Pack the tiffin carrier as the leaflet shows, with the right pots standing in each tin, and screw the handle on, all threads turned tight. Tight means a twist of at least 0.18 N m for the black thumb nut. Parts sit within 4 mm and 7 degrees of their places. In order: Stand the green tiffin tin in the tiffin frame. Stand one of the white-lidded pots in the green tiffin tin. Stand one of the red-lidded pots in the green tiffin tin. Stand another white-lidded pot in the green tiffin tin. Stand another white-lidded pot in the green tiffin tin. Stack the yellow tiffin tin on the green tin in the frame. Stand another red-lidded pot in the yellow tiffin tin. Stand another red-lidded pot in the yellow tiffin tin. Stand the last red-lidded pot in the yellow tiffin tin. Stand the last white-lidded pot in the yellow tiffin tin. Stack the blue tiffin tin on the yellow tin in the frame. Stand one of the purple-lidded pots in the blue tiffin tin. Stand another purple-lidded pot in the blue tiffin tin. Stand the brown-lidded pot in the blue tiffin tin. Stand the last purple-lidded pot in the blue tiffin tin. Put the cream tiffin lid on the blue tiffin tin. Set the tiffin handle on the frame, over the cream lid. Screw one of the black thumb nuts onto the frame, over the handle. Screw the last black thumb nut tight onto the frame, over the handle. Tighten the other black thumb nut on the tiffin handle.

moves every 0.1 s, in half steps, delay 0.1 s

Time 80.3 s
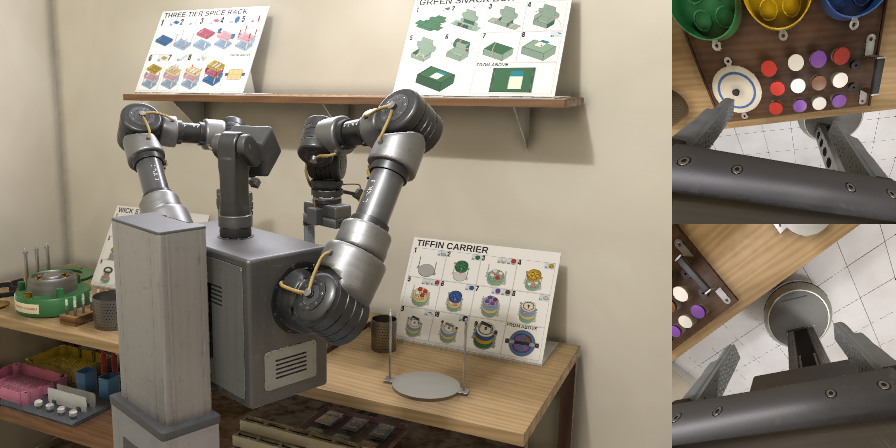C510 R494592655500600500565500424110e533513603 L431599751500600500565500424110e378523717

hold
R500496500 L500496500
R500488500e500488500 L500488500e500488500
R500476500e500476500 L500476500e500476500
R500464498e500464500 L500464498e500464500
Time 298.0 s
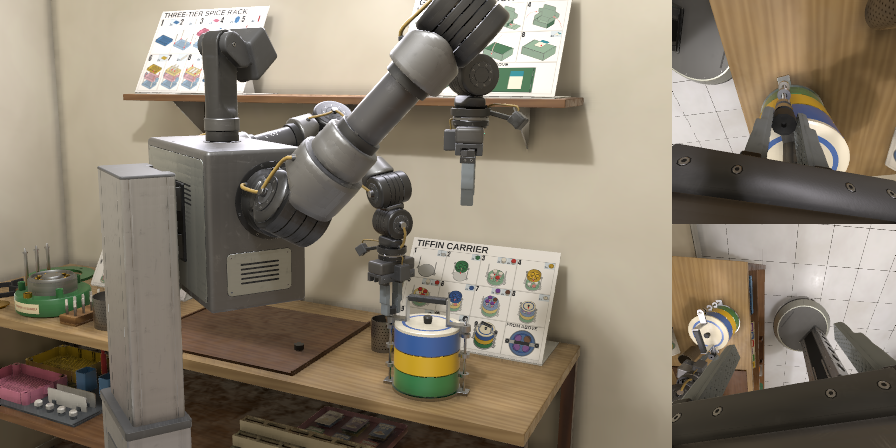C510 R558546584500600500480500402110e543473522 L532629678500600500582500557025e496522711

L500500500500618500500
L500500500500618500500e499506504
L500500498500618500500
L500500498500618500500
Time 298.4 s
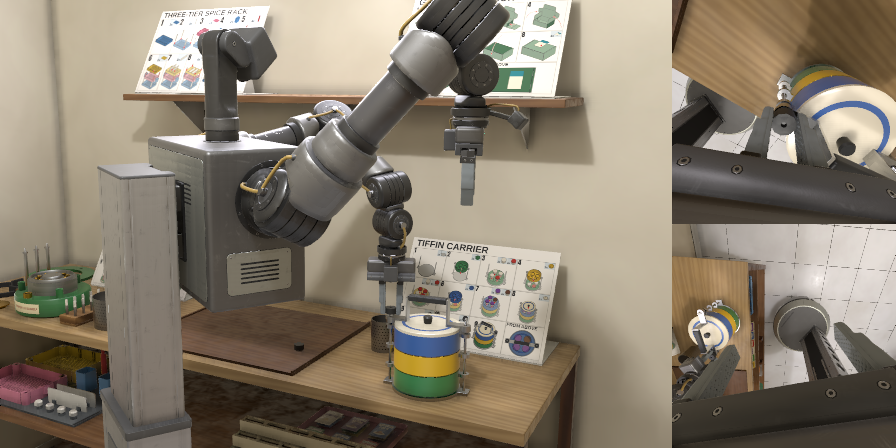C510 R558546584500600500480500402110e543473522 L532629678500600500597500478025e496521711

L500500498500618500500
L500500498500590500500
L500500500500544500500
hold
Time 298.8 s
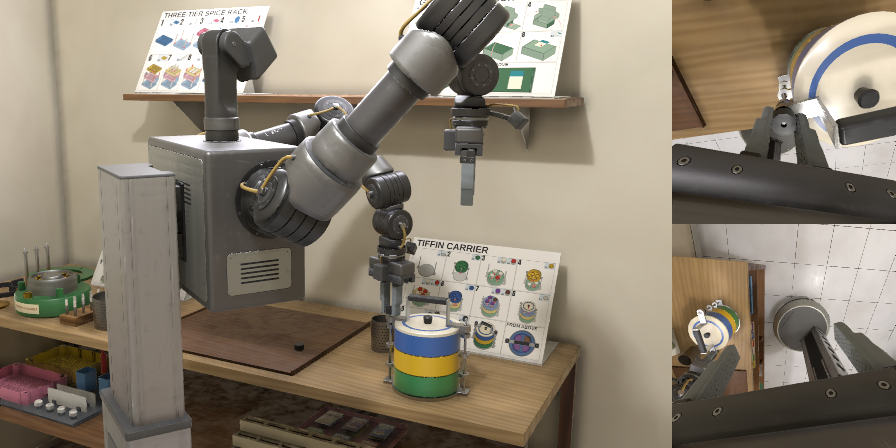C510 R558546584500600500480500402110e543473522 L532629678500600501560500420025e497519709

hold
L500500500500500500510
L500500500500500500508
hold
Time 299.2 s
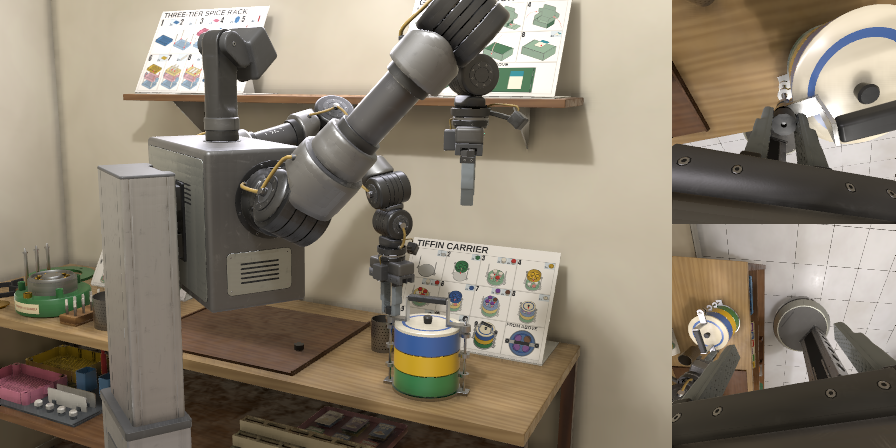C510 R558546584500600500480500402110e543473522 L532629678500600500558500419025e497519708

hold
hold
L498500500500470500500
L498500500500426500500
L500500500500394498500
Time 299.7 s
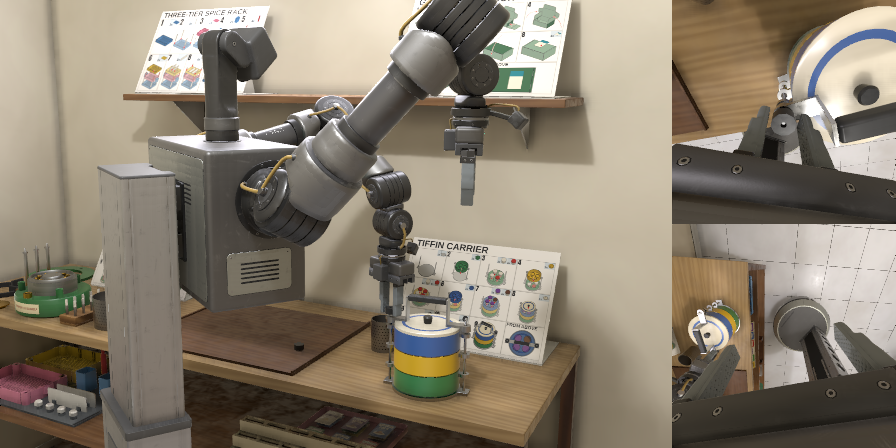C510 R558546584500600500480500402110e543473522 L532629677500600500564500423033e497519709

L500500500500382498500
L500500500500382500500
L500500500500382500500
L500500498500382500500
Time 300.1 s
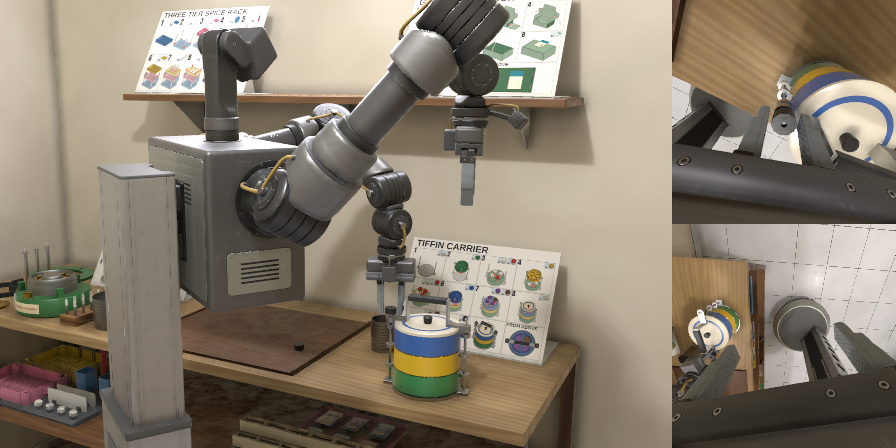C510 R558546584500600500480500402110e543473522 L532629678500600500598500480033e496524712

L500500498500384500500e497520511
L500500500500380500500
L500500500500384500500
L498500500500382500500
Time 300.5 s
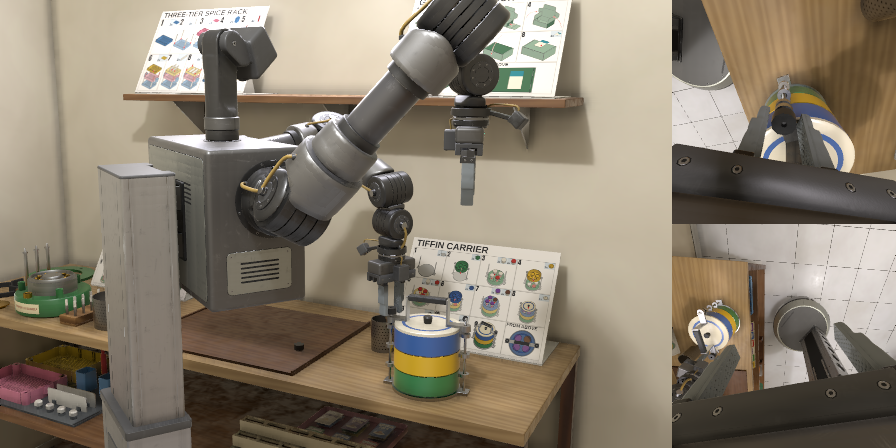C510 R558546584500600500480500402110e543473522 L532629677500600500574500567033e495528715

L500500500502382500500e498516507
L500500500502380500500
L500500500500382500500
L500500500500382500500e497514505
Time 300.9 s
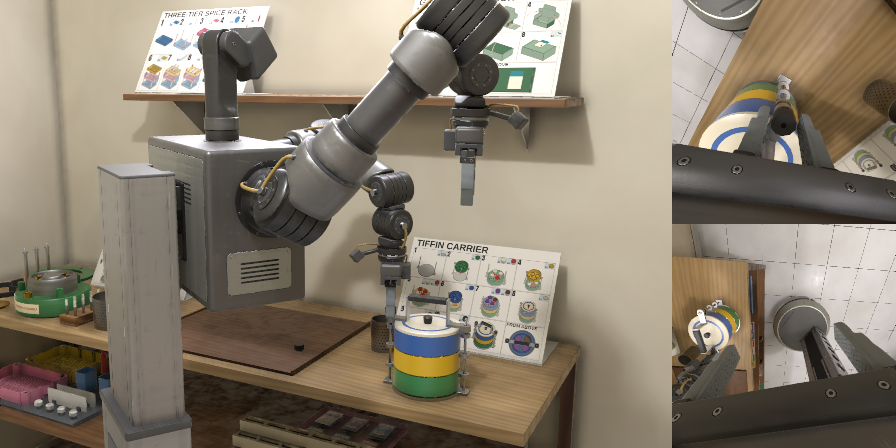C510 R558546584500600500480500402110e543473522 L532629677500600500500500600033e494533716

L500500500500382500500e501498498
L500498500502382500500
L500498498500382500500e500506500
L498502499500382500500e499500502
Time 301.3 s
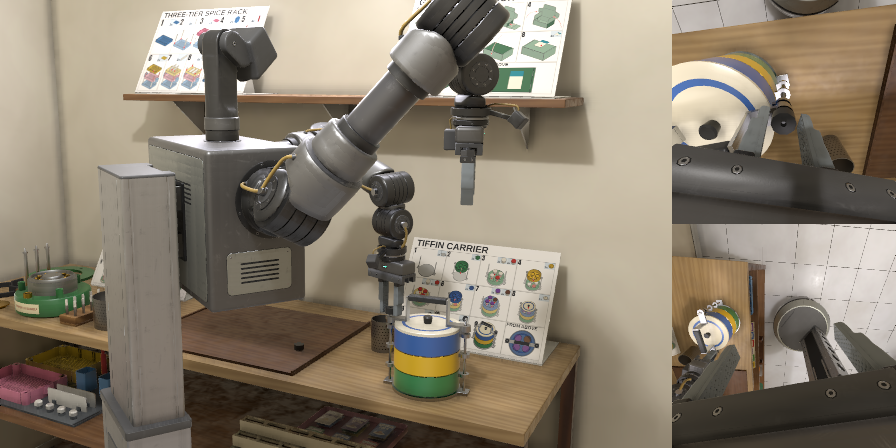C510 R558546584500600500480500402110e543473522 L532629678500600500426500567033e494534717

L500500500500382500500
L500498500500382500500e500496500
L500500500500382500500e500494500
L500500500500382500500
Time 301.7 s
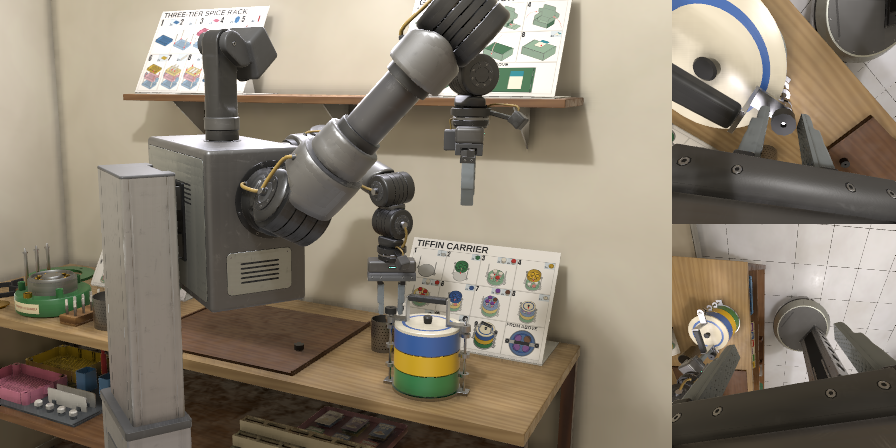C510 R558546584500600500480500402110e543473522 L532629677500600500401500490033e494535718

L500500500500382500500e501498498
L500500500500380500500e500496500
L500498500500382500500
L498500500500382500500e499500502
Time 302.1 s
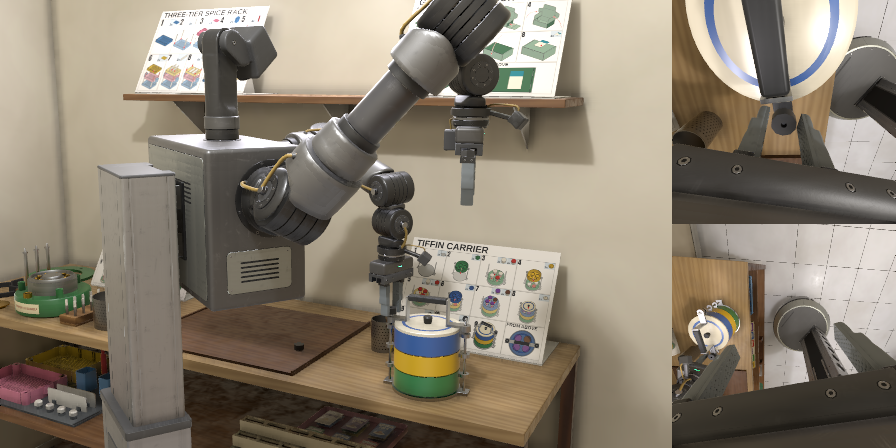C510 R558546584500600500480500402110e543473522 L532629677500600500440500420033e494534717

L500500500500382500500e500496500
L500500500500412500500
L500500500500456500500
L500500500500488500500
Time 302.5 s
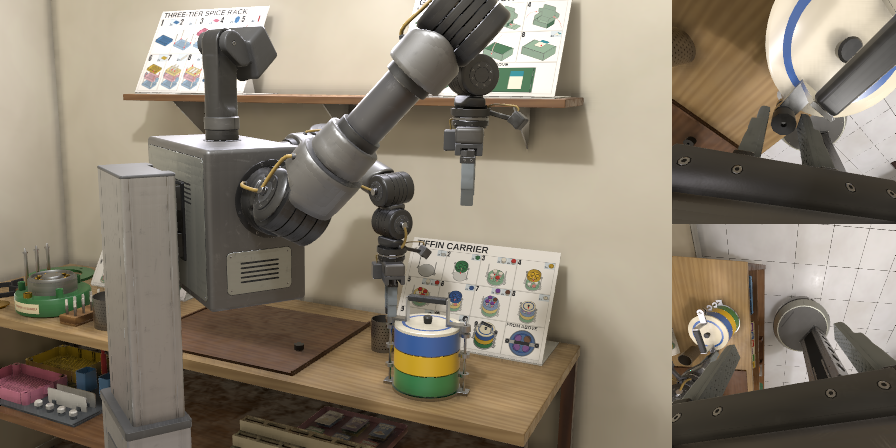C510 R558546584500600500480500402110e543473522 L532629677500600500508500400033e494535718

L500500500500498500467
hold
hold
hold
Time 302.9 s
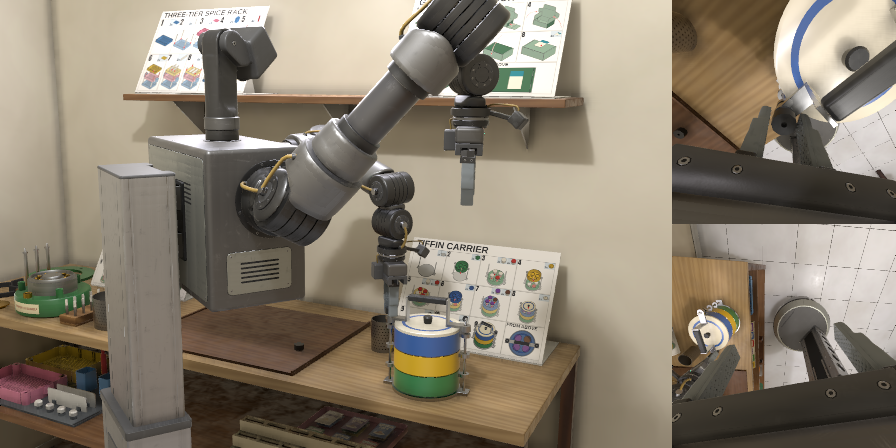C510 R558546584500600500480500402110e543473522 L532629678500600500519500402031e494535718

hold
L500500500500530500500
L500500500500574500500e502482493
L500500500500606500500
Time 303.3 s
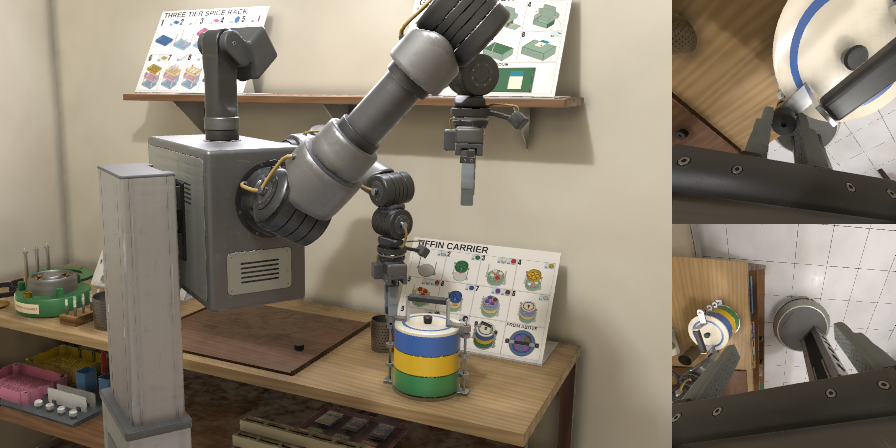C510 R558546584500600500480500402110e543473522 L532629678500600500512500401025e494535718

L500500500500614500500
L500500500500618500500
L500500500500616500500e505474488
L500500500500618500500
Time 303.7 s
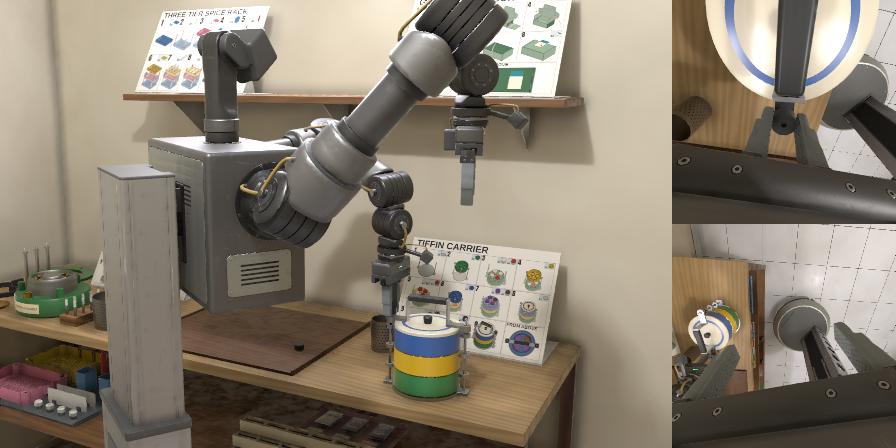C510 R558546584500600500480500402110e543473522 L532629677500600500439500421025e494531716

L500500500500618502500
L500500500500616502500
L500500500500616500500e506476484
L500500500500618500500
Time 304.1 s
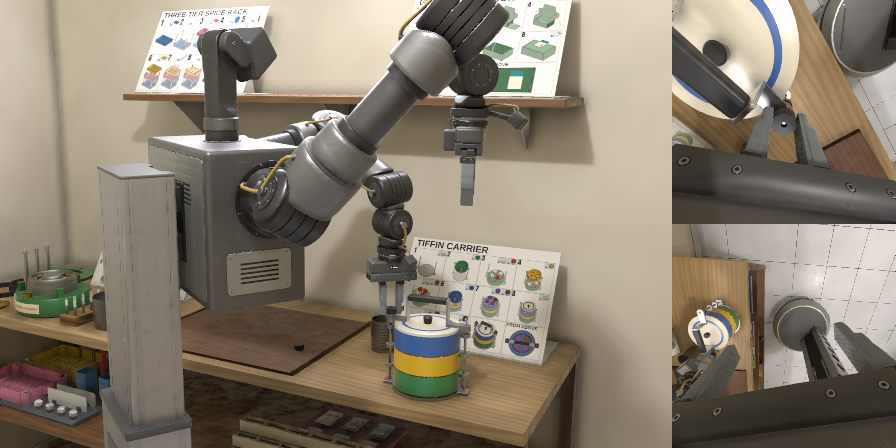C510 R558546584500600500480500402110e543473522 L532629677500600500400500490025e495527714

L500500500500616500500
L500500500500616500500
L500500500500616500500e502492493
L500500500500616500500
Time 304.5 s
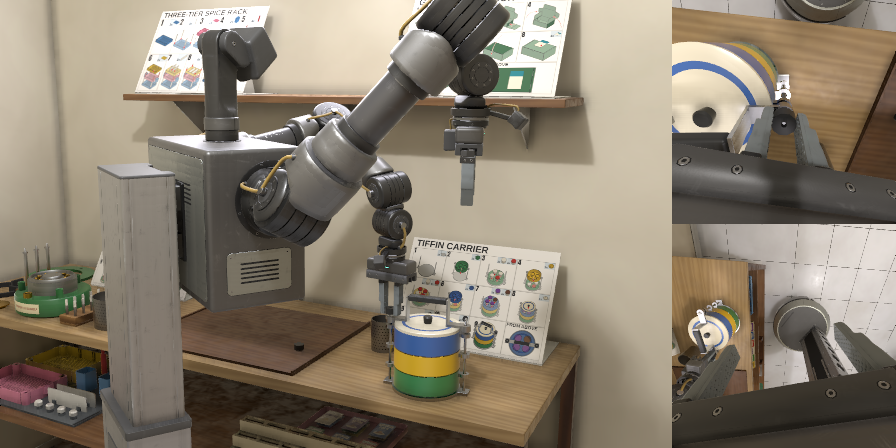C510 R558546584500600500480500402110e543473522 L532629677500600500420500559025e496522711

L500500500500616500500e500502500
L500500500500618500500
L500500500500616500500e500500500
L500500500500618500500e500504502
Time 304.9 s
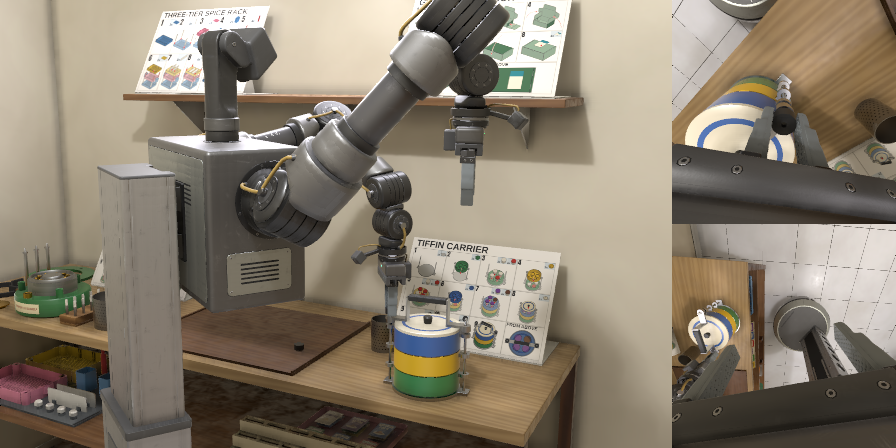C510 R558546584500600500480500402110e543473522 L532629677500600500499500600025e496522711

L500500500500618500500
L500500500500618500500e500506502
L500500500500616500500
L500500500500618500500e499502502
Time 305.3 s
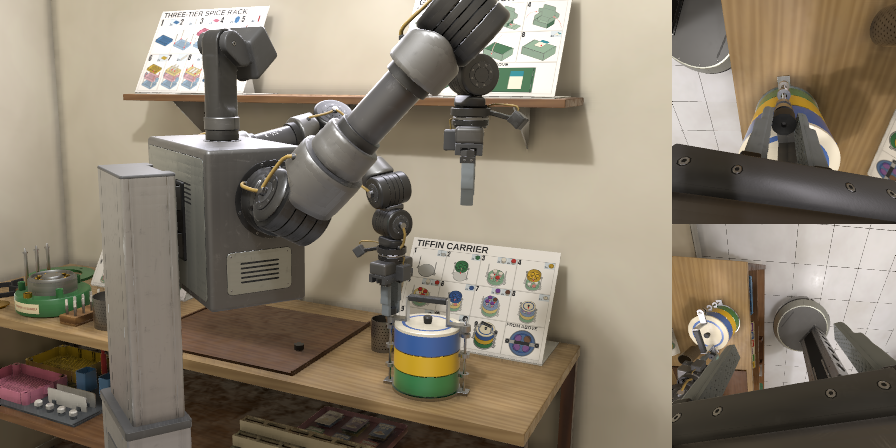C510 R558546584500600500480500402110e543473522 L532629678500600500573500569025e496522711

L500500500500616500500
L500500500500616500500e500502500
L500500500500618500500e499506504
L500500500500618500500
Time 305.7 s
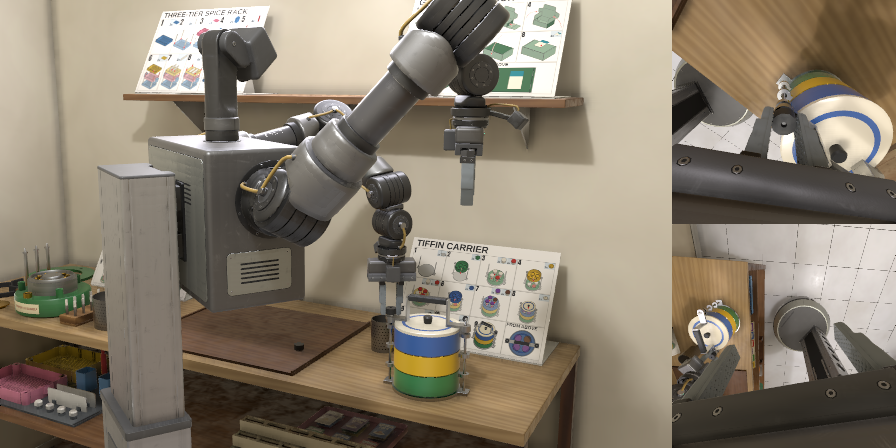C510 R558546584500600500480500402110e543473522 L532629678500600500600500493025e496521711

L500500500500618500500
L500500500500588500500
L500500500500544500500
hold
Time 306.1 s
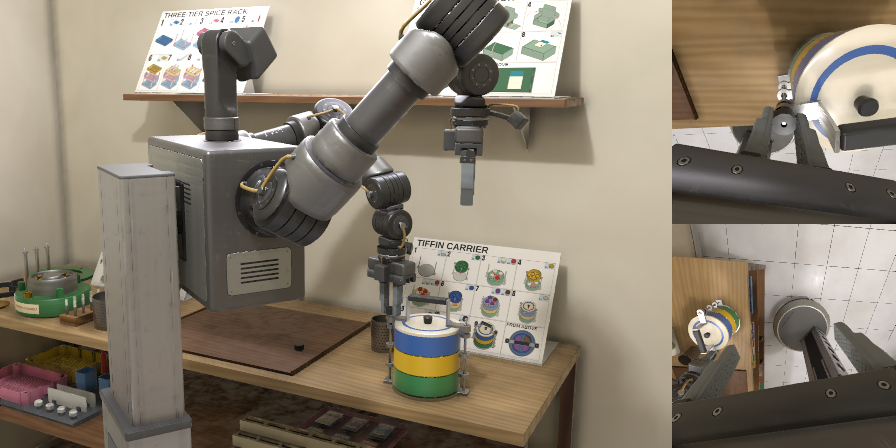C510 R558546584500600500480500402110e543473522 L532629678500600500567500426025e496520710

hold
hold
L500500500500500500510
L500500500500500500508
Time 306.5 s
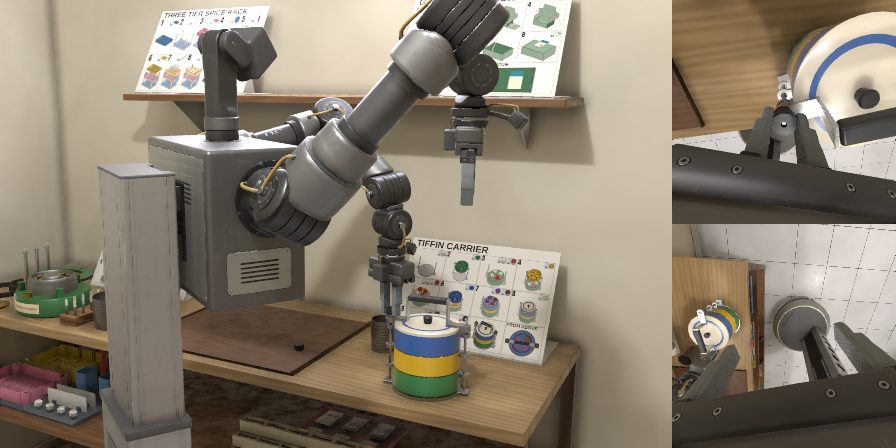C510 R558546584500600500480500402110e543473522 L532629678500600500563500423025e497520709

hold
hold
L498500499500490500500
L498500499500450500500
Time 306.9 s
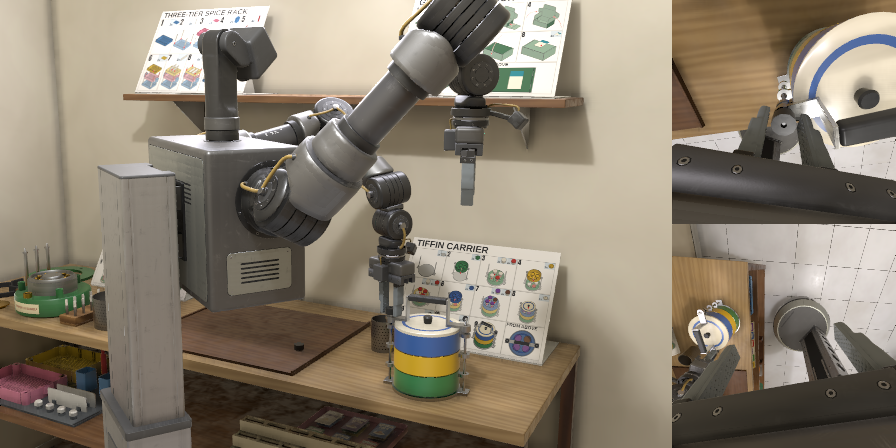C510 R558546584500600500480500402110e543473522 L532629678500600500564500423033e497520709

L500500500500408500500
L500500502500384500500
L500500502500382500500e497518511
L500500500500380500500
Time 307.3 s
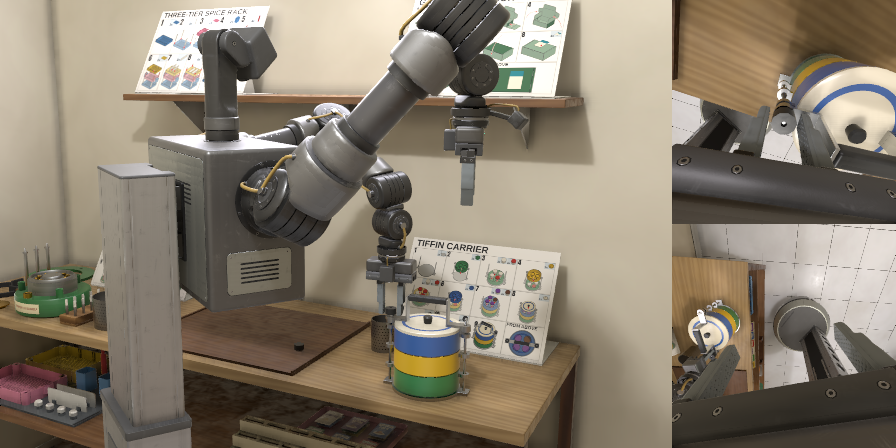C510 R558546584500600500480500402110e543473522 L532629677500600500597500476033e496523712

L500500498500382500500
L498500500500384500500
L498500500500382500500
L500500502500382500500
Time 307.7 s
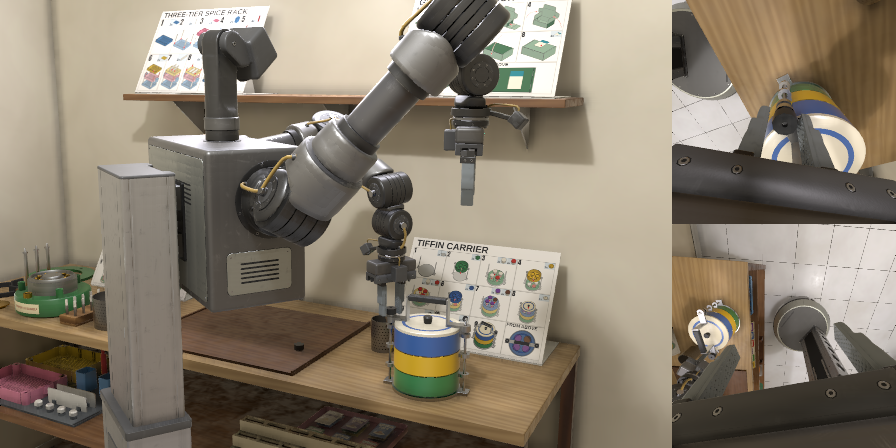C510 R558546584500600500480500402110e543473522 L532629677500600500583500555033e495527714

L500500500500382500500e499518504
L500500500502382500500
L500500498502382500500
L500500500500384500500
